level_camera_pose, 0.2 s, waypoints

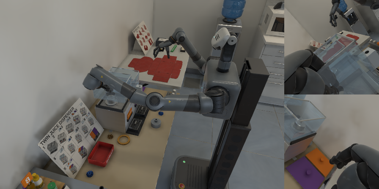R 162 738 1530, -9 100 1, -99 -9 6, 94, tips 17 -9 123, 28 100 125, 6 103 125, -13 40 66. L -192 755 1076, 12 95 29, -33 31 -89, 0, tips 16 -40 123, 24 -53 124, 6 -52 125, -13 -52 120. Base. Camera 1115, 0 59 81, 100 -1 0
R541685632491600501401491506094t500500500i500500500m500500500r500500500 L452689519512595529467531411000t500500500i500500500m500500500r500500500 B500500500

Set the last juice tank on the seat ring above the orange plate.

R541684632t500501500i500502499 L452690522512594531467533412000t507463478i498522488m500517489r500504498
